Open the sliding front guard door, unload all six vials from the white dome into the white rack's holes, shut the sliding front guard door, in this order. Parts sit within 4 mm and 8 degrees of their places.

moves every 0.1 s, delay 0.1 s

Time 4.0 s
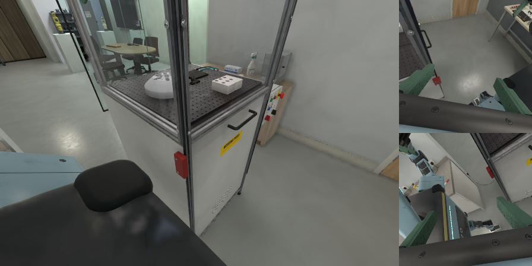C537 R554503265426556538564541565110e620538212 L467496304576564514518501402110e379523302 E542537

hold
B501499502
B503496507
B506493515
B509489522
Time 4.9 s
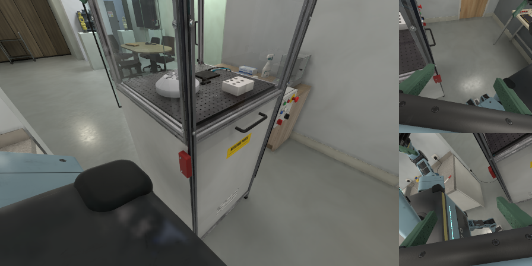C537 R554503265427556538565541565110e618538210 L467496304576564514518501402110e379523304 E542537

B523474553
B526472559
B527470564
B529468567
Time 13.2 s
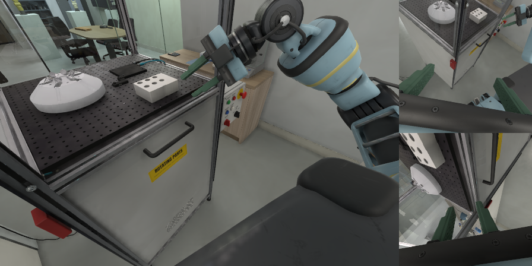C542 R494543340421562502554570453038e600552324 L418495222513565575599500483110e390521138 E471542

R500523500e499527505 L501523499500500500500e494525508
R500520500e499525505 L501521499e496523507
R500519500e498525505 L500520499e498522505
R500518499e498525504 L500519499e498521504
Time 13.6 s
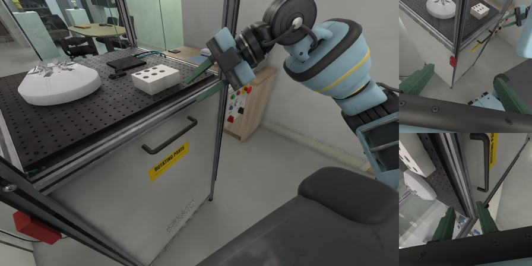C542 R497543335422562502554569452038e602553321 L421495217513565575599500483110e390521136 E471542

R500516499e498522504 L501516499e499517503
R500516500e498520503 L501516500e499517503
R500516500e499520503 L500516500e499518503
R500518500e499521503 L500519499e498520504
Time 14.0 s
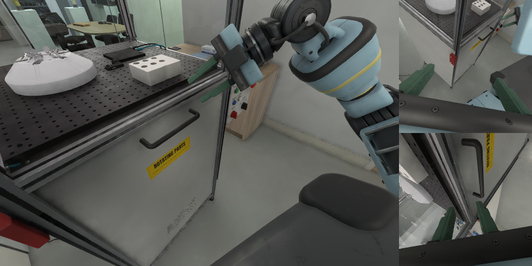C542 R499541331422562502554569452038e603554320 L423493213513565575599500483110e391521134 E471542

R500517500e499522503 L500519499e499520503
R500518499501500500500e499522503 L501519499e499520503
R500520499e499524502 L501520499e498522503
R501520500e499524502 L500520499e498522503
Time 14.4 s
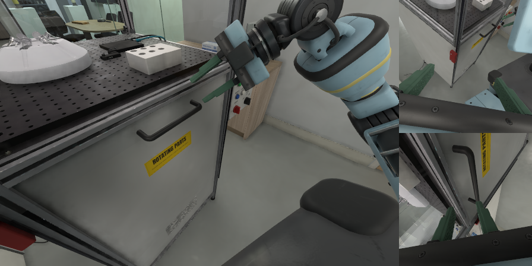C542 R501540328422562502554570453038e603554318 L425492210513565575599500483110e392520133 E471542

R500520500e499523502 L500521500e497522503
R500518500500500501500e499522502 L500520500500500501500e498521503
R500520500e499523502 L500521499e498522503
R500520500e498523503 L501520499e499522502
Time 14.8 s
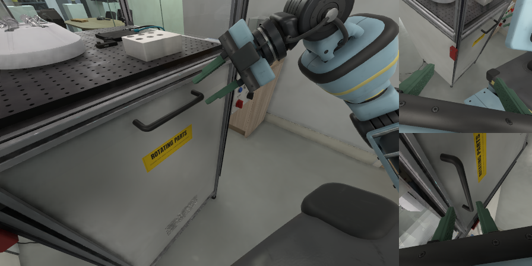C542 R502539326421562502553570453038e604554317 L426491208513565575599500483110e392520132 E471542

R500516500e496521504 L501517499501500500500e501519501
R500510499e496516504 L501511499e501513500
R500505499e498508502 L500505499e500506500
R500501500501500500500e498502501
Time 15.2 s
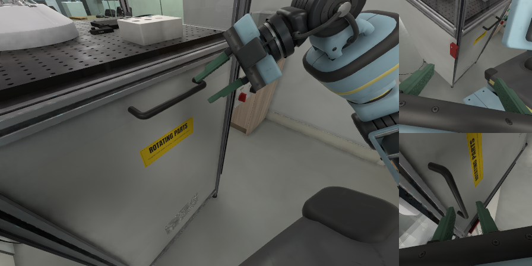C542 R503537324421561502553570453038e604554316 L428489205512564576599501483110e393519131 E471542

L500501500
hold
hold
R499501500500500500497
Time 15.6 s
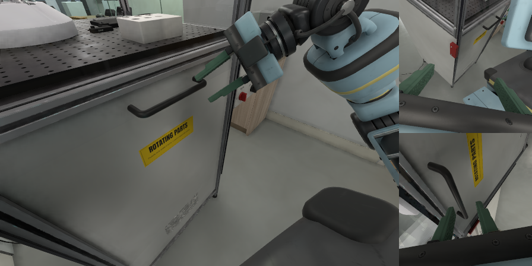C542 R503536324421561503553571454038e604554317 L428489205512564576599501483110e393519131 E471542

R495501500
R489502500500500500497
R481504501499500500500
R476507501
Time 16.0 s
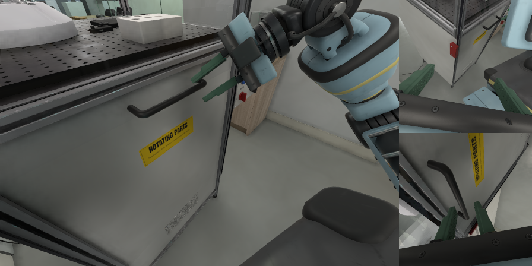C542 R500537324421561503553571453032e601555318 L428489205512564576599501483110e393519131 E471542

R478510501
R483511501
R488509501
R492506500500500500468
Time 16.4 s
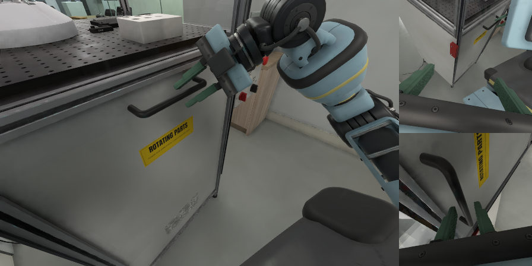C542 R491541324421561502553570453032e594557321 L428489205512564576599501483110e393519131 E471542

R496503500
hold
hold
R501504499
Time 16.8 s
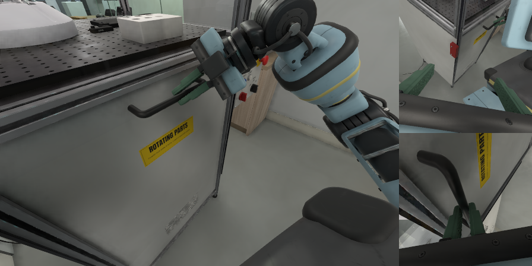C542 R489542324421561503553571453014e592558321 L428489205512564576599501483110e393519131 E471542

R501510499
R501519499
R501532499
R501544499
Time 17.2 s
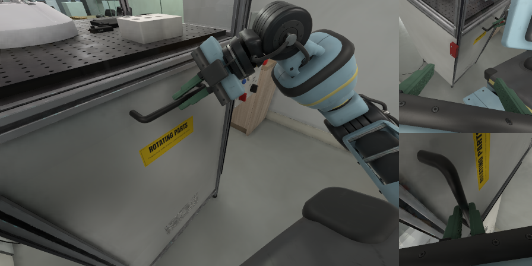C542 R489546325421561503553571454014e593559321 L428489205512564576599501483110e393519131 E471542

R501555499499501499500
R501559499500501500500
R500560499500500501500
R499559499500500501500
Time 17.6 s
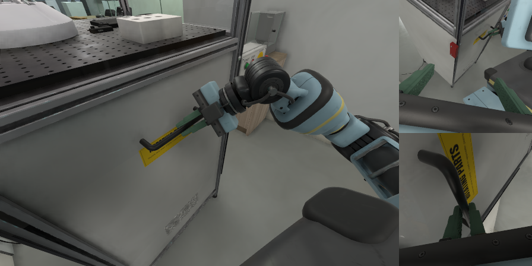C542 R489567325420560504552573455014e600568315 L428489205512564576599501483110e393519131 E471542

R497559500501500502500
R496560501
R496560501
R495560501
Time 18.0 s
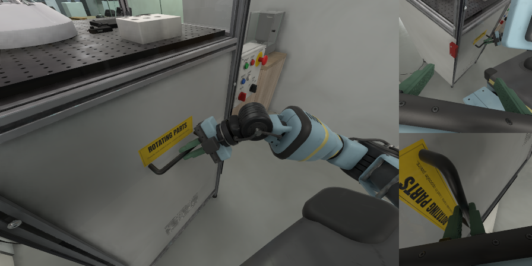C542 R488591325418557504550575457014e605578308 L428489205512564576599501483110e393519131 E471542

R494560501
R494561502499501499500
R495561502499501496500
R498561501499501493500
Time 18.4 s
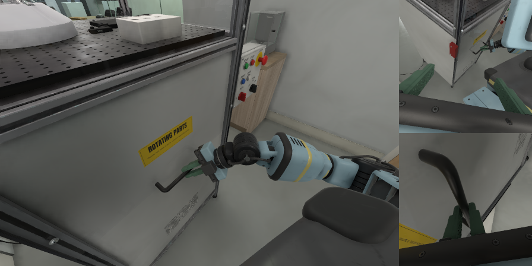C542 R488615326419558504551574456014e606587301 L428489205512564576599501483110e393519131 E471542

R501560501499500492500
R504562500499500492500
R506562500
R507562500
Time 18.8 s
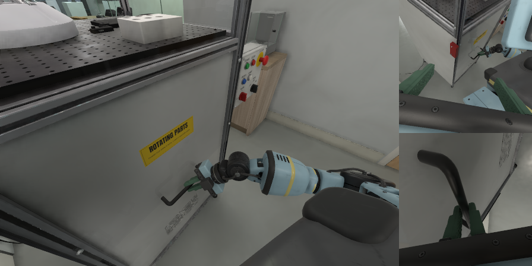C542 R489642326423564503555569453014e602597296 L428489205512564576599501483110e393519131 E471542

R509561499500499497500
R509561499500499499500
R508560500501499503500
R505560501501499507500
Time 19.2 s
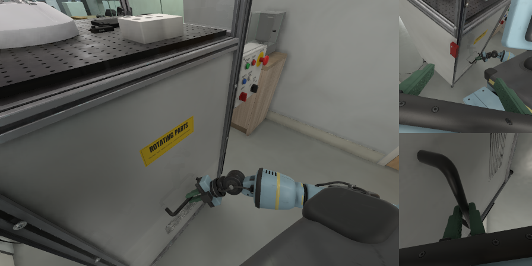C542 R489663326421562503554570454014e598603292 L428490205512564576599501483110e393519131 E471542

R501559502501500509500
R497557503501502510500
R494551503500503508500
R492544504499503505500
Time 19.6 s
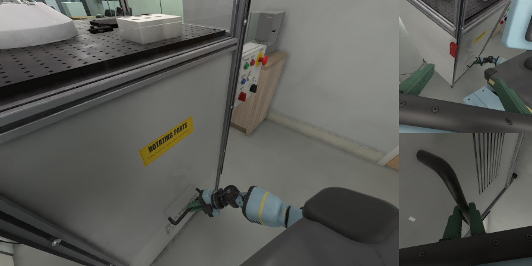C542 R488687326414551501545578457014e584615281 L428489205512564576599501483110e393519131 E471542

R492532504499502503500
R492522503499502500500
R493514501497501498500
R494509501496501497500
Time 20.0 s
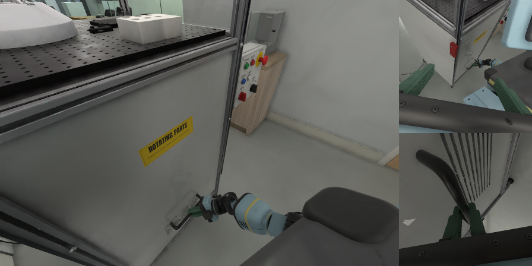C542 R488700326414551501546578457014e568619279 L428489205512564576599501483110e393519131 E471542

R494504500497501498500
hold
hold
R500501500500500500500
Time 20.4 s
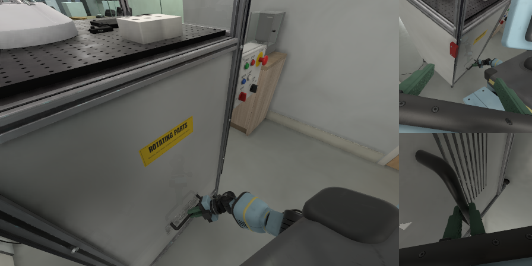C542 R488701326416554499548576456014e567618281 L428489205512564576599501483110e393519131 E471542

hold
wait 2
R500500500500500500500
hold
hold
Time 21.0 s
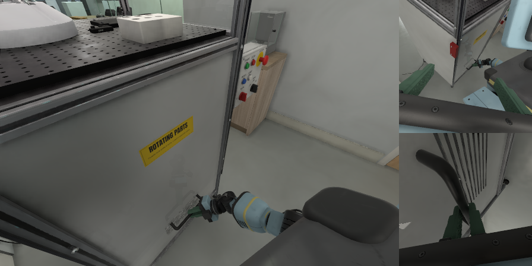C542 R489701326416554499549576457014e567618280 L428489205512564576599501483110e393519131 E471542

hold
R500500500
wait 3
R500500500500500500518
hold
hold
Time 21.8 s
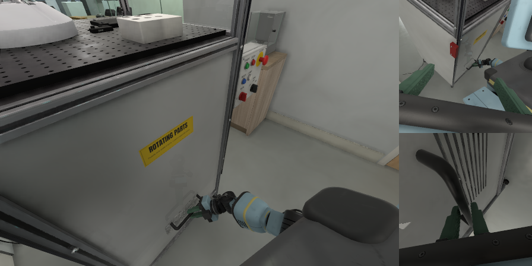C542 R489701326416554499549576457028e567618280 L428489205512564576599501483110e393519131 E471542

hold
hold
R502498500498501501500
R505496500498502501500
R513488501499502501500
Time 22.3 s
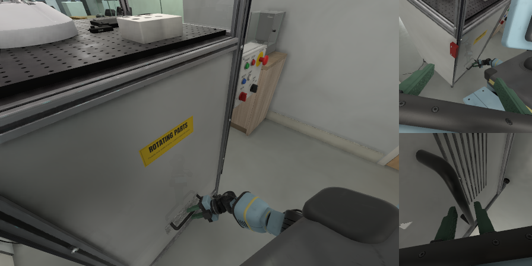C542 R489700326415553499548575455032e568618280 L428489205512564576599501483110e393519131 E471542

R522477500499501501497
R524465499500500500500
R517454497
R511446496501499500500
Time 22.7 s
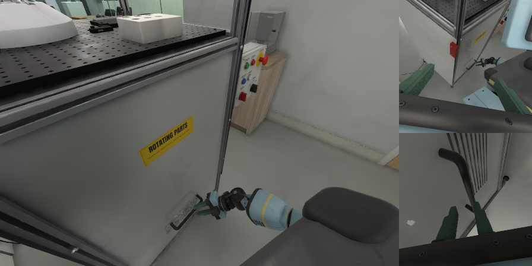C542 R498685326415553500547575455029e590614280 L428489205513564576599501483110e393519131 E471542

R509438496504497500500
R509430498508495500497
R508427499513492499500
R507425501517490498500e533455520
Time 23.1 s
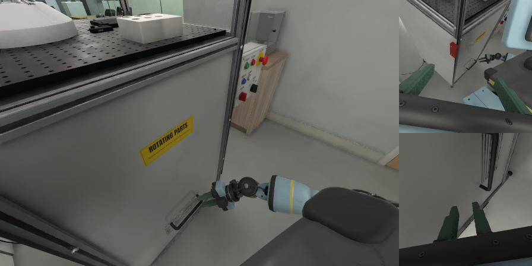C542 R502657324416555501552579467026e610597288 L428489205513564576599501483110e393519131 E471542

R506425502522488497500
R505428504525486497500
R503430505527485497500
R502432505527484496500
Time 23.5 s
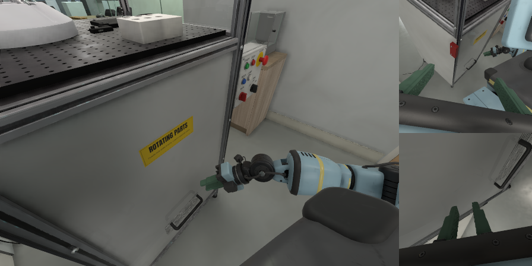C542 R505629325419558505558581502026e618583293 L428490205512564576599501483110e393519131 E471542

R503433505527484496500
R503432505528485496500
R503433505528485496500
R503434505527485496500
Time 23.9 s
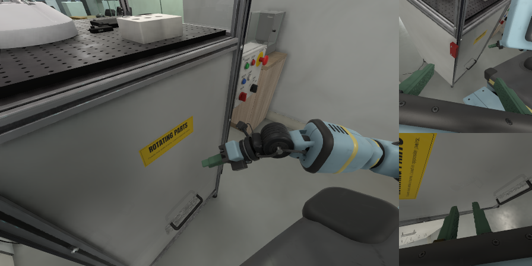C542 R506599327421560512558566548026e623569297 L428490205512564576599501483110e393519131 E471542

R502432505527485497500
R502433505527485497500e499479508
R502434505527485496500
R502436505526485496500
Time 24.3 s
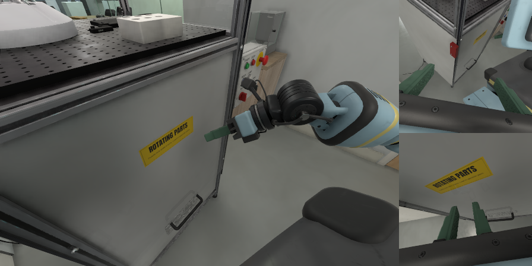C542 R508570328421559519546536581026e623559300 L428489205512564576599501483110e393519131 E471542

R502445504522487497500
R501457503518490498500
R500471502512494498500
R500483501507497499500
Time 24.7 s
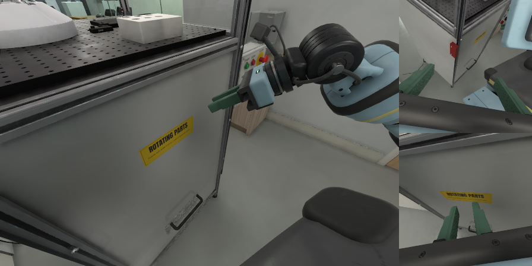C542 R508548330420556523531506595026e619555306 L428489205512564576599501483110e393519131 E471542

R500492501
R500498500
hold
hold
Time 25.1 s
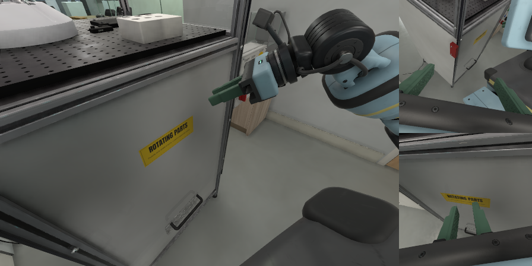C542 R509545330421556524530502595026e617554307 L428489205512564576599501483110e393519131 E471542

R500499500
R500496500e500497500 L500497500e500497499
R500491500e499495500 L501492499e501492499
R500487500e497492500 L501486499e502487498
R500482500e496489501 L500482499e503482497
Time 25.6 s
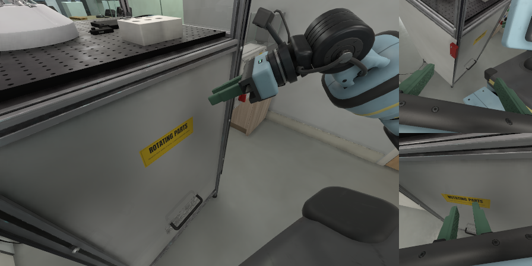C542 R508544330420555524530502595026e617555308 L428489205512564576599501483110e393519131 E471542

R500477500501500500500e495486501 L500478500e504478496
R500473500e494484502 L500474500e506475495
R500476500e496483501 L500476500e505477495
R500477500e497483500 L501478499501500500500e504479496
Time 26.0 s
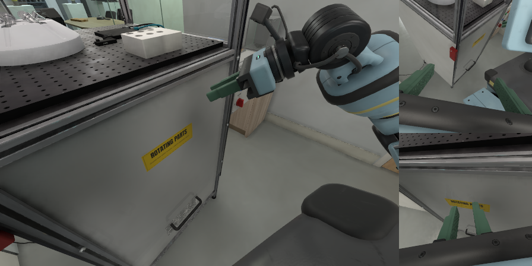C542 R507543332420555524530501595026e614557310 L427488207513564576599501483110e394518131 E471542

R500479500e498483500 L501479499e502479497
R500478500e498482499 L500478500e503478497
R500478500e499481499 L500478500e503477496
R500478500e499480498 L500478499e503478496
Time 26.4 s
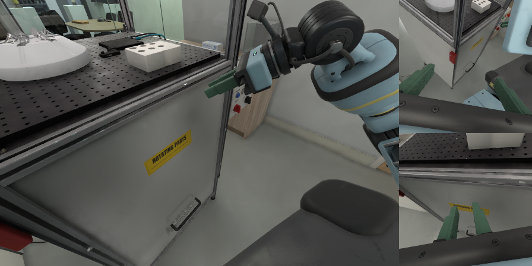C542 R506542334420555524530501595026e611559313 L426487209513563576599501483110e395517131 E471542

R500477500e499479498 L500478499500500501500e503477496
R500477499e500479498 L500478500e503477496
R500479499501500500500e500480497 L501480500e502479496
R500479500e500480496 L501479499e502479495
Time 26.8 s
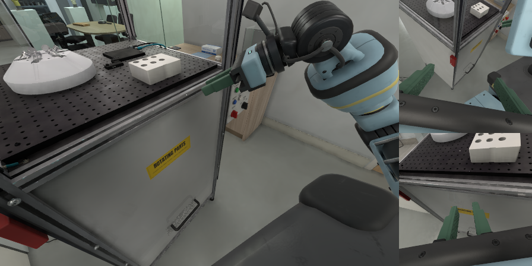C542 R505542337420555524530501595026e609560315 L424488211512563576599502483110e395517133 E471542

R500477500e500478496 L500477499501500500500e503477494
R500476499e500477495 L500477499e503476494
R500478499e501477494 L501478499e503476493
R500478500e501477493 L500478500e504475493
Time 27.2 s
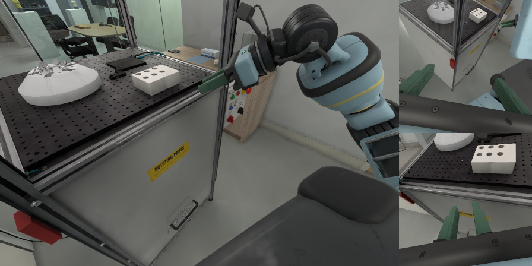C542 R502543341420555525530500595026e606561318 L422490215512563577599502483110e393519134 E471542

R501479500e501477493 L500478501e505474492
R500481500e500479493 L500480501e505475491
R499485500e500481491 L499483501e505477490
R499490501499500500500e502483490 L498487502499500500500e503479490
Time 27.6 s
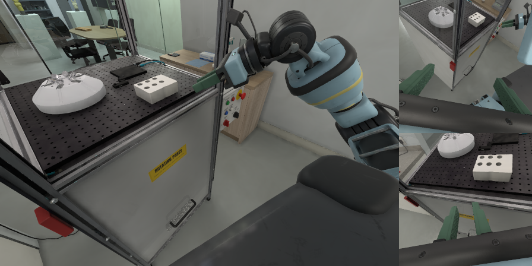C542 R499546348420555525530500595026e602563322 L418492222512563577599502483110e392519138 E471542

R500497502e501491493 L498494504499500499500e502486494
R499503502499500499500 L498499505499500499500
R499503501 L498501503
R500497500 L500498499
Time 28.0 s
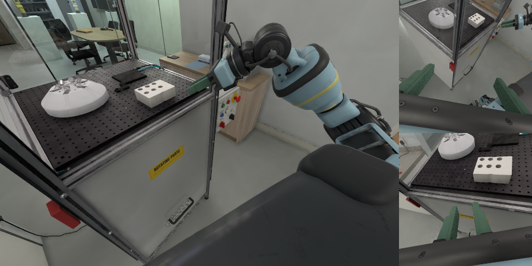C542 R495552355421556524530502595026e599566325 L414496230513564576599500483110e389520141 E471542

hold
hold
hold
Re506491498
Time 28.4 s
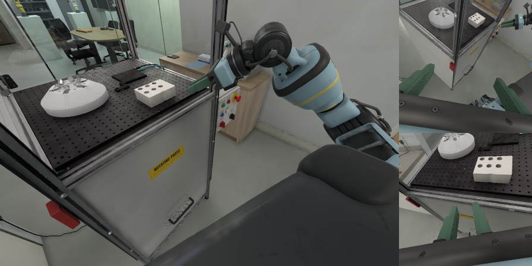C542 R495551354421556524530502595026e599566325 L414495229513564576599501483110e390519141 E471542

Re510484497
Re511482497
Re510484497
Re507485498
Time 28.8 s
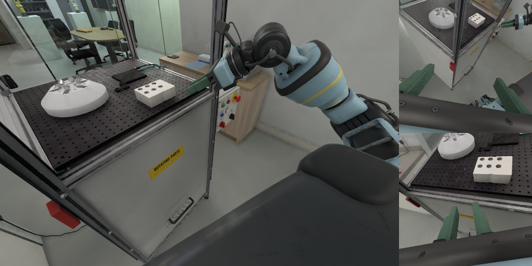C542 R495551355421556524530501595026e602561325 L414496230513564576599501483110e389520141 E471542

hold
hold
hold
hold
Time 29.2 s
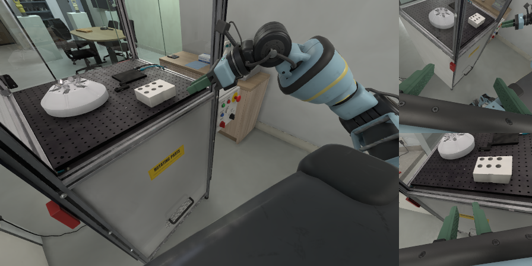C542 R495551354421556524530502595026e604557324 L414495230513564576599501483110e390520141 E471542

hold
B502500505
B505499516
R500500501 B510499529
B515498541
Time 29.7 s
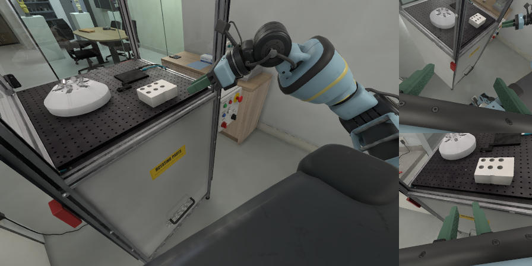C542 R495551355420556524530501595026e604557324 L414495229513564576599501483110e390520141 E471542

B518498551
B521498560
B524498568
B525498572
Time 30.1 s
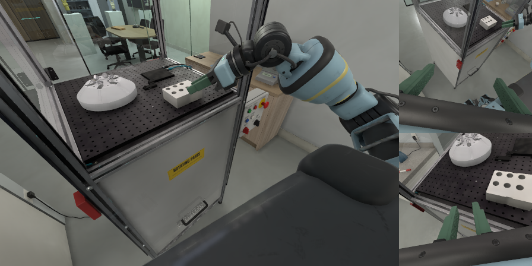C542 R495551355420556524530502595026e604557324 L414495229513564576599501483110e389520141 E471542

B526498575
B527498576
B526498574
B524498570
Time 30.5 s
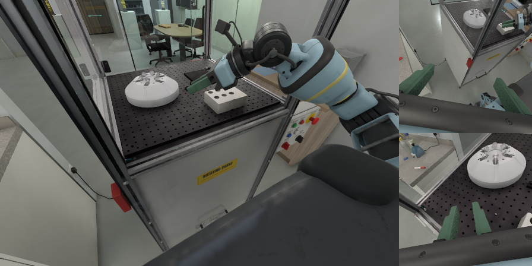C542 R495551355420556524530502595026e604557324 L414495229513564576599501483110e389520141 E471542

B522498563
B519498554
B515498545
B511499534
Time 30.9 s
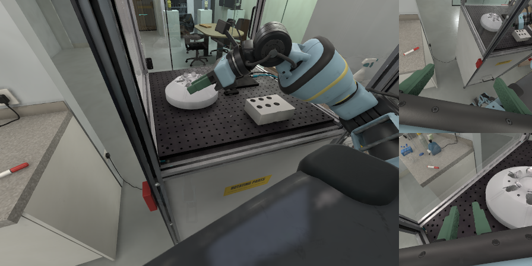C542 R495551355420556524530502595026e604557324 L414495230513564576599501483110e390520141 E471542

B507499521
hold
hold
hold
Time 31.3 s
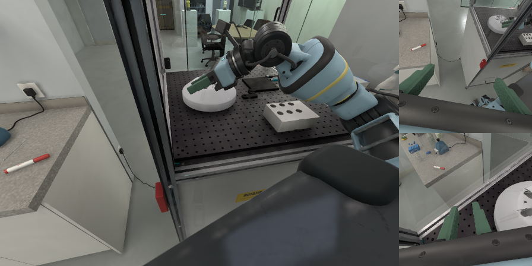C542 R495551355421556524530502595026e604557323 L414495230513564576599501483110e390519141 E471542

hold
hold
hold
R503500505500501499500
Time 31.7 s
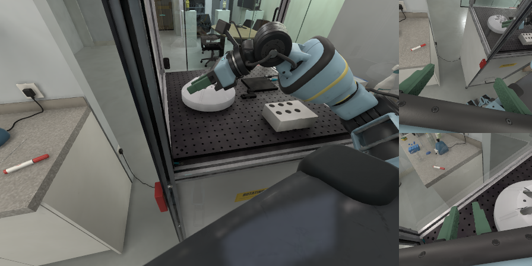C542 R495551355420556524530501595026e604557324 L414495229513564576599501483110e390519141 E471542

R508500511499502497500
R513499518497507491500
R517499525494512484500
R519500530491516480500
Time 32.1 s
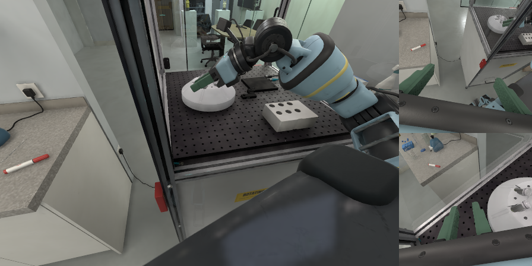C542 R498551359425561527535501594026e603556325 L414495229513564576599501483110e389519141 E471542

R522501533489519477500
R523502534487520476500
R523503534486520478500
R522506531486518481500e468478511
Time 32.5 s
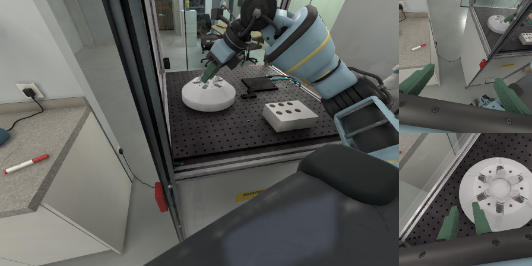C542 R508551373456585530558502581026e590548332 L414495229513564576599501483110e390519141 E471542

R519507526488515484500e476477506
R515506520492510490500e487480502
R510504513497505496500e497487500
R505503507e501494500
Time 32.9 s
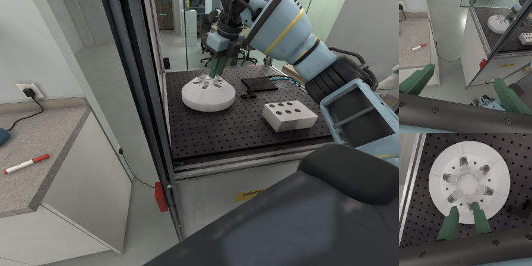C542 R515554384482597519574500567026e580539335 L414496230513564576599501483110e390520141 E471542

R502501503500500499500
hold
hold
R499504500
